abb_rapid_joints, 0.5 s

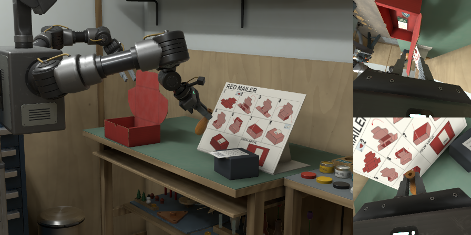R joints 109 35 -109 112 -70 -36 19, 649 -257 173, 74 -9 -67, -42 -84 -35, 16. L joints 115 51 -115 74 -52 60 49, 600 327 251, 5 -79 -62, 100 6 0, 34. Torso joints 710. Base. Camera -406 -1869 530, 49 85 -19, 87 -50 0
T_ROB_R: MoveAbsJ [109.1,35.1,-109.1,111.9,-69.8,-36.1,19.0], vmax, fine, tool0;
T_ROB_R: g_MoveTo 15.8;
T_ROB_L: MoveAbsJ [114.9,51.1,-115.0,73.8,-51.6,60.2,48.7], vmax, fine, tool0;
T_ROB_L: g_MoveTo 34.1;
Set_torso [709.9];
Set_base [0.0,0.0,0.0];

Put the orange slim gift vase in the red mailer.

T_ROB_R: MoveAbsJ [110.9,23.5,-100.3,110.9,-71.9,-14.3,49.9], vmax, fine, tool0;
T_ROB_R: g_MoveTo 0.2;
T_ROB_L: MoveAbsJ [114.7,51.2,-115.0,73.7,-51.4,60.2,48.6], vmax, fine, tool0;
Set_torso [711.3];
